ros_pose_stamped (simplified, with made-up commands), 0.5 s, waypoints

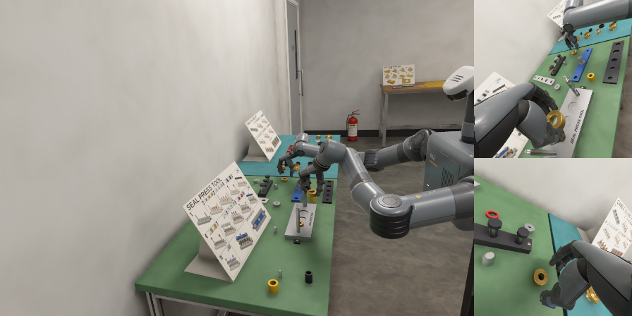R 642 -595 49, 0 0 -100, 77 -64 0, 51, tips 16 13 123, 27 81 124, 6 81 124, -13 40 66. L 531 -124 163, -1 0 -100, -71 70 1, 35, tips 17 -21 124, 26 -72 124, 6 -72 124, -14 -43 56. Base. Camera 604 1029 721, 18 -93 -33, -98 -15 -10
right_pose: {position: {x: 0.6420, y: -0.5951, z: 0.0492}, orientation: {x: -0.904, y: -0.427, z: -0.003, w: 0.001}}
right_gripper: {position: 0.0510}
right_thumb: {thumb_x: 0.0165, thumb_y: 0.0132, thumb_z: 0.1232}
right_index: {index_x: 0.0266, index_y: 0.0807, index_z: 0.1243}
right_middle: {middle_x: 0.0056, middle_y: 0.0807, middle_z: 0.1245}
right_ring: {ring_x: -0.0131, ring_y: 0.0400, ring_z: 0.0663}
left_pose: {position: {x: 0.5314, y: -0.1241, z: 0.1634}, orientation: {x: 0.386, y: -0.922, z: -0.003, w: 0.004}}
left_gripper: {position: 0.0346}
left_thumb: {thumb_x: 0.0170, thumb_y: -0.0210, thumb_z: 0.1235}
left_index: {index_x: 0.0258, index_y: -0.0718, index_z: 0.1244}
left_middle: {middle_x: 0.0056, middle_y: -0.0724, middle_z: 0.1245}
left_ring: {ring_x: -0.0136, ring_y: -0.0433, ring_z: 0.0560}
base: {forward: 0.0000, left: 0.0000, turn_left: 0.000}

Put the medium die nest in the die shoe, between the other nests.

right_pose: {position: {x: 0.6420, y: -0.5948, z: 0.0490}, orientation: {x: -0.904, y: -0.427, z: -0.003, w: 0.002}}
right_gripper: {position: 0.0512}
right_thumb: {thumb_x: 0.0165, thumb_y: 0.0131, thumb_z: 0.1232}
right_index: {index_x: 0.0270, index_y: 0.0808, index_z: 0.1243}
right_ring: {ring_x: -0.0131, ring_y: 0.0399, ring_z: 0.0664}
left_pose: {position: {x: 0.5628, y: -0.1979, z: 0.0930}, orientation: {x: 0.349, y: -0.937, z: 0.000, w: 0.002}}
left_gripper: {position: 0.0195}
left_thumb: {thumb_x: 0.0180, thumb_y: -0.0320, thumb_z: 0.1215}
left_index: {index_x: 0.0258, index_y: -0.0673, index_z: 0.1236}
left_middle: {middle_x: 0.0056, middle_y: -0.0671, middle_z: 0.1229}
left_ring: {ring_x: -0.0134, ring_y: -0.0427, ring_z: 0.0563}
